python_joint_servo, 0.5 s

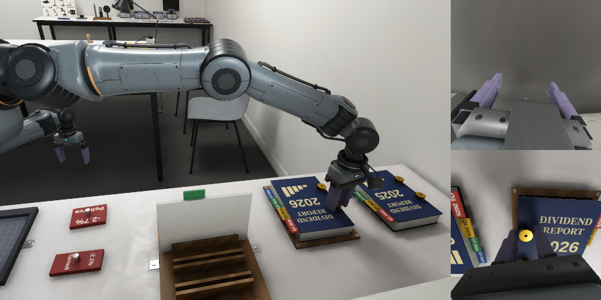R joints -32 101 -46 38 -23 60 49, 124 -907 808, 0 0 -100, -48 88 1, 35. L joints 16 -7 -22 81 -6 -99 28, 491 44 635, 0 0 -100, 0 -100 0, 94. Torso joints 292. Base. Camera -473 -604 1310, 86 1 -52, 5 -100 5
right.servo_j([-0.566, 1.769, -0.804, 0.665, -0.393, 1.048, 0.864])
right.gripper.move(0.035)
left.servo_j([0.279, -0.131, -0.378, 1.412, -0.097, -1.720, 0.494])
left.gripper.move(0.094)
torso.move(0.292)
base.move(0.000, 0.000, 0.000)

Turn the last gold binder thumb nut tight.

right.servo_j([-0.570, 1.807, -1.013, 0.724, 0.050, 1.045, 0.112])
